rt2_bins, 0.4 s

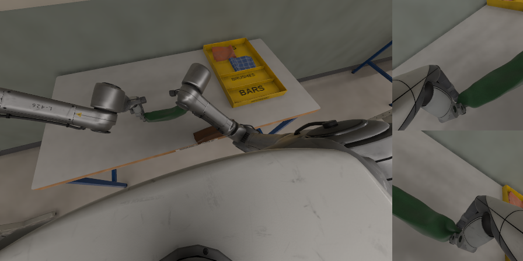R 498 -97 932, -20 8 -98, 98 -4 -20, 0, tips 17 39 134, 19 54 135, 7 48 68, -12 46 60. L 504 116 931, -21 -6 -98, -98 3 21, 0, tips 16 -37 135, 19 -53 135, 7 -49 68, -11 -47 60. Base. Camera 114 -18 1462, 41 -14 -90, -31 -95 0

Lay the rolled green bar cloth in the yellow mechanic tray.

0 128 128 128 128 128 128 255 128 128 128 128 128 128 128 128 128 128 128 128 128 128 128 128 128 128 255 128 128 128 128 128 128 128 128 128 128 128 128 129 121 128
